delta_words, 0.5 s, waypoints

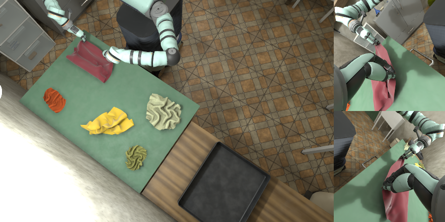R -518 1184 752, 0 100 0, 82 0 -57, 0, tips 12 36 105, 18 43 106, 3 40 105. L -346 1188 619, 0 100 0, 82 1 -58, 0, tips 13 -37 104, 18 -47 105, 3 -40 106. Base. Camera 1245, -1 97 25, 100 1 0

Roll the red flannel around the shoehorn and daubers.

R left 19 up 28 near 27 tipaway 0 open 1t505534479i498477487m502488493 L left 16 up 24 near 23 ccw 1t505467479i499520490m502514491 B500499500
